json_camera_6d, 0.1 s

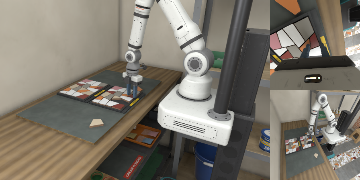R -18 24 1256, -4 91 41, 73 31 -61, 36. Base. Camera 573, 4 -91 -40
{"arm": {"position": [-0.018, 0.024, 1.256], "rotation": [0.685, -0.275, 0.674, 0.727, 0.308, -0.613], "gripper": 0.036}, "base": [0.000, 0.000, 0.000]}

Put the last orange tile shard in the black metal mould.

{"arm": {"position": [-0.013, 0.011, 1.265], "rotation": [0.612, -0.303, 0.730, 0.790, 0.281, -0.546], "gripper": 0.036}, "base": [0.000, 0.000, 0.000]}
